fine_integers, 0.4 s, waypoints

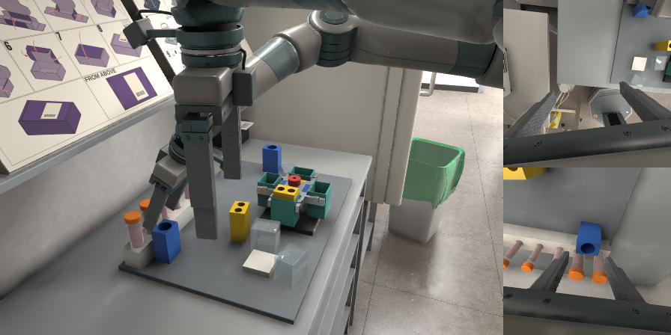R 837 -42 1025, 44 -10 -89, 22 98 0, 72. L 635 206 1230, 0 0 -100, 0 -100 0, 128. Base. Camera 523 620 1484, 15 -88 -45, -99 -16 -2
83659,-4196,102501,2943,26565,-759,7168,63529,20565,123028,31406,4,-35,12800,0,0,0

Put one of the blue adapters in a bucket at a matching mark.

83582,-4206,99476,2944,26565,-762,7167,63502,20534,123045,31408,2,-21,12800,1,-6,-4
